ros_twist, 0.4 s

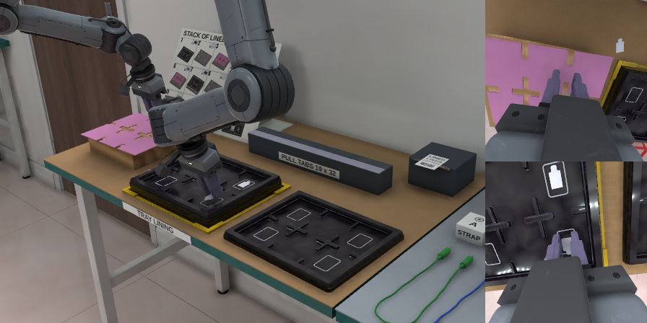R 121 -85 47, 32 0 -95, -1 -100 0, 19. L 268 299 102, 21 0 -98, 0 -100 0, 24. Base. Camera -727 -1087 732, 62 66 -42, 70 -71 -7

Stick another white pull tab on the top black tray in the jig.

right_twist: {linear: {x: 0.000, y: 0.001, z: -0.024}, angular: {x: -0.01, y: 0.00, z: 0.02}}
right_gripper: {position: 0.029}
left_twist: {linear: {x: 0.000, y: 0.000, z: 0.000}, angular: {x: 0.00, y: 0.00, z: 0.00}}
left_gripper: {position: 0.024}
cmd_vel: {linear: {x: 0.000, y: 0.000}, angular: {z: 0.000}}
